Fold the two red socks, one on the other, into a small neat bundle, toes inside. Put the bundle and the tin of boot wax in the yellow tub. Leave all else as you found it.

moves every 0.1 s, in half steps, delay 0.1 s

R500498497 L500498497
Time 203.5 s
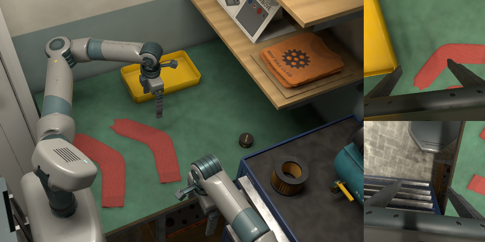C551 R521825409500600500461500592128e560770335 L478835535500600500539500408128e395781547

B500495501
B501483505
B502466509
L501492491 B503452513
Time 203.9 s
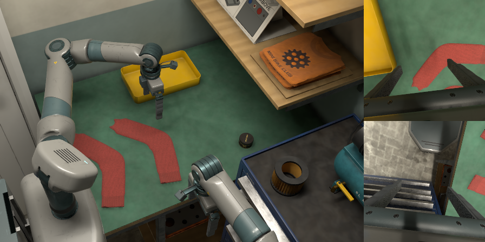C551 R522825408500600499460501592128e562770334 L478836532500600499540499408128e395781544

R503500490 B503444514
B503444514
B503452512
B503466509
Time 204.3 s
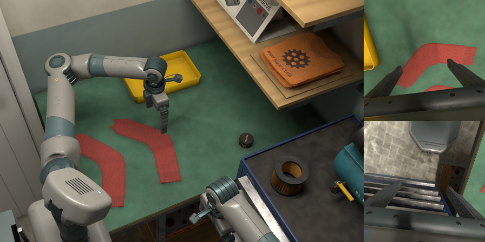C551 R532825390500600500457500590128e573770320 L483835513500600500543500410128e398781525

B501484505
B500496507
B500501517
B500500533
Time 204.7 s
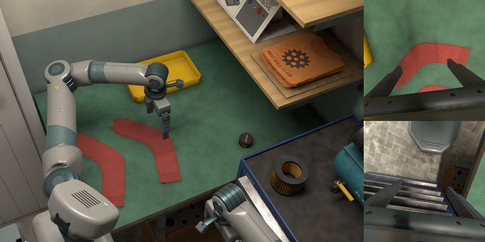C551 R534825388500600500454500589128e578770316 L482835509500600500545500411128e399781516

B499498547
B499497559
B499496568
B499496574
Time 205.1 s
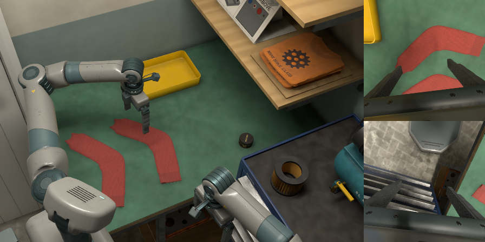C551 R528825401500600500442500582128e581770333 L459835514500600500558500418128e379781511

B499496577
B500496577
B500497573
B500497566
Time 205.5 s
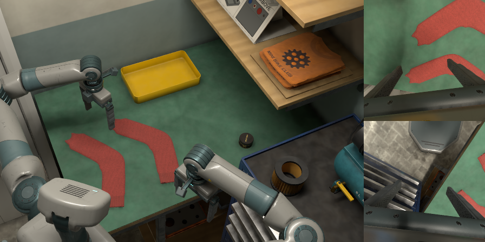C551 R515825420500600499426500567128e582770365 L423835515500600500574500433128e346781494

B499498555
B499498543
B499499529
hold
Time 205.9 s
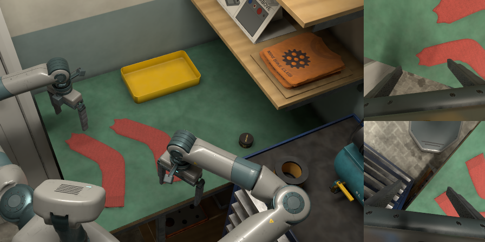C551 R504825430500600499417501556128e577770388 L399835512500600500583500444128e324781478

hold
hold
R486502500500518500495 L501500496500510500495 B500500501
R468506504500538500486 L500502493500522500486
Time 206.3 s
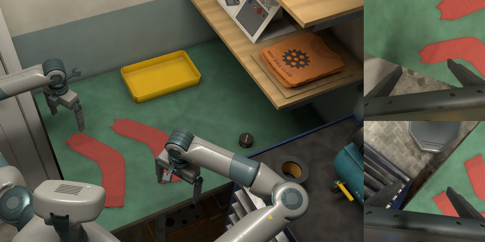C551 R503825431500600499416500555126e576770391 L397835511500600500584500445127e321781475

R445514508500562500500 L501504491500538500500
R432518513500580500491 L503504490500548500491
R424520514500590500500 L505506489500554500500
R422520513500594500491e440476556 L507506487501556498491
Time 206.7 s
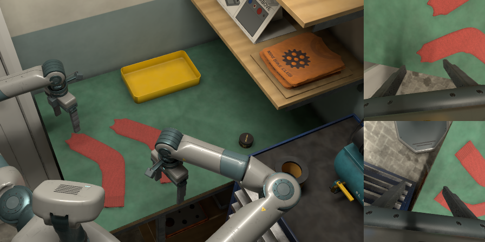C551 R494828433500600499440501580105e572768397 L397836510500600499571500429105e321781475

R419520513502596501500 L505506486501558498500
R422520513503596500491 L505506486501558498491
R422522513503596500500 L505506486502558501500
R422522513502596501491 L507506487502556501491
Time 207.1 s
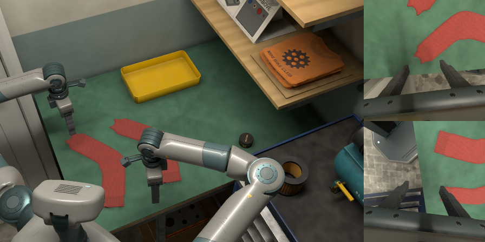C551 R481831436501600499490501599087e562764406 L398838508501600500544500410087e321782475

R421522515502596501500 L507506487502556501500
R421520515502596501491 L505506489500556500491
R421520515502596501500e428480542 L504506488500554500500
R420520512502596501491 L504506488500552500491
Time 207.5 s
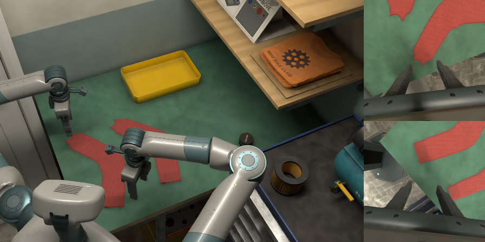C551 R468835438501600499543500590069e550761414 L399839507500600500513500401069e321783475

R422520513502596501500 L504508488500548500500
R422520513502596501489 L505508489500544500489
R421524515502596501500 L504508491500542500500e500498500
R421530515502592501497 L505512489500542500497e500496500
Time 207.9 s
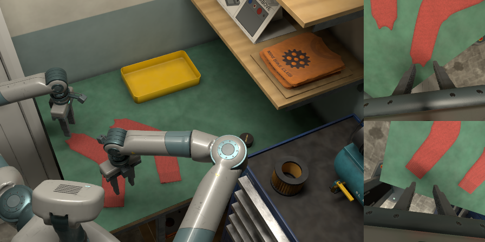C551 R455839441501600500584500555049e538758420 L399841505500600500486500401049e321783475

R425542513502580501500 L506524485500550500500
R433554511502564501500 L508544481500556500500
R445572508502540501500 L510568480500544500500
R457584509502522501500 L508584479
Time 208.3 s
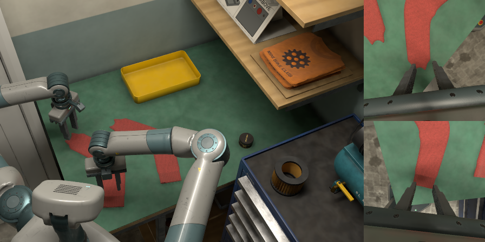C551 R443846443501600500599499514046e525758426 L400846503500600500458500409046e321783475

R468580504 L508580481
R476566503 L506566485501502498500
R486540500 L505540489
hold
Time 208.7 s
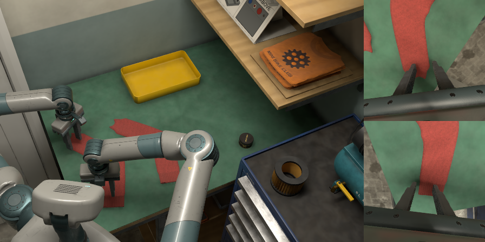C551 R437859445500600500600500508046e518766430 L402859501500600500452500412046e321787475

hold
hold
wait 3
R501496496 L501494496
hold
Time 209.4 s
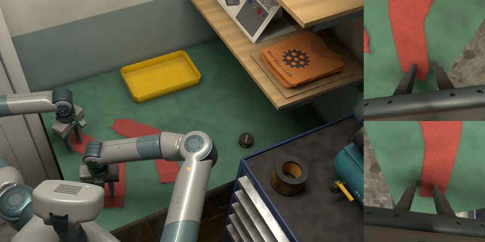C551 R437860445500600500600500508046e517768431 L402860500500600500452500412046e321787475

hold
hold
hold
R501502496 L501500498
R502506494 L502504497
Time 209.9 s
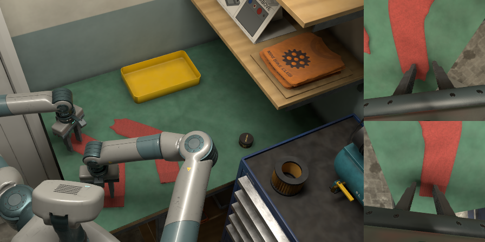C551 R437860444500600500600500508046e517767431 L402860500500600500452500412046e321787475

R501510491499502502500 L502508497
R500510490 L503512495
R499512492 L503512495
R499512494 L502512497
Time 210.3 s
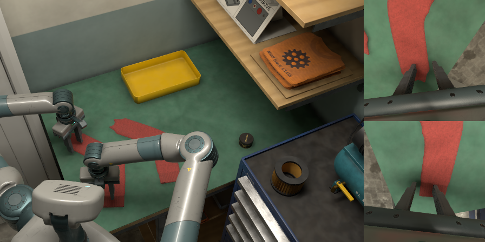C551 R437862443500600500600500507046e517768431 L402862500500600500452500412046e321788475

R500514497 L502512497
R501512498 L500514497
R501514498 L500514497
R501514498 L500514497
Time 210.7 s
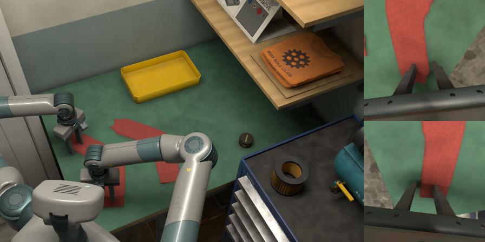C551 R437864443499600500600501507046e517770431 L402864500500600500452500412046e321788475

R500514497 L501512498
R501498498 L500498497
hold
hold
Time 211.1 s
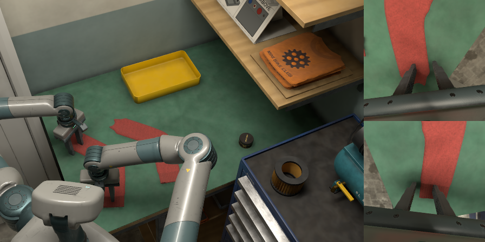C551 R437865443500600500600500507046e517771431 L402865500501600501452501412046e321789475

L501498498
hold
hold
R500502497 L501502498500502503500
R500506497501498498489 L501504498500502503489
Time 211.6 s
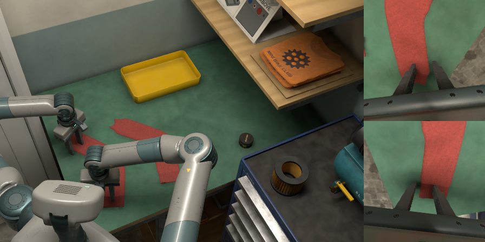C551 R437865443500600500600500507046e517771431 L402865500500600500452500412046e321789475

hold
R500506497500498500481 L501504496499500502481
hold
R495504497499498502490 L499504494497498500490
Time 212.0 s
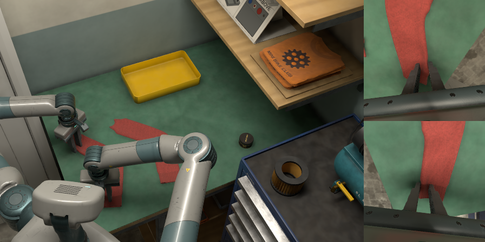C551 R437865443501600500600499508024e516770431 L403865500499600501452500412024e322789476

R497504498500496503490 L499504494498498499490
R495504497500496503493 L499504494498496499493
R498504496500496503493 L499504494499496502493
R498504496499498502495
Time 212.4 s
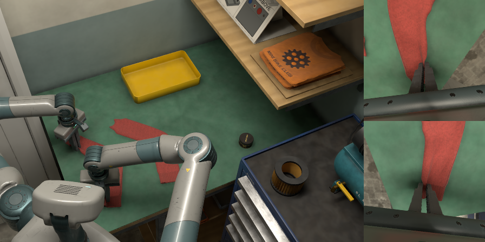C551 R437865443501600500600499509007e516771431 L403865500500600501453501412005e322789476

L498504496499498502495
hold
hold
hold
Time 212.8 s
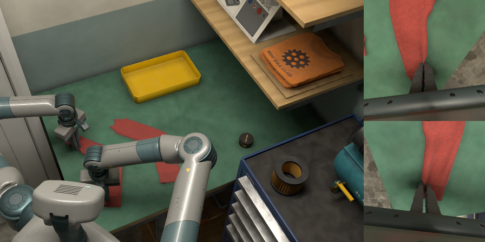C551 R437865443501600500600499510007e516771431 L403865500500600501454501411003e322789476

hold
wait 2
R498482496500494503500 L497482493499508502500
R497458498500488503500 L497458493497516500500
R503424502500480503500 L502424497497526500500
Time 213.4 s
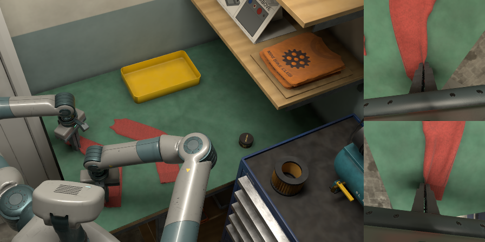C551 R437865443500600500599500510003e516771431 L403865500500600501453500412003e322789476

R514402508502474501500 L512400504499534502500
R539394521500468500500 L534392517499536502500
R563396535500464500500 L556396532499536502500
R581402548500462500500 L572402544500532500500e576460552
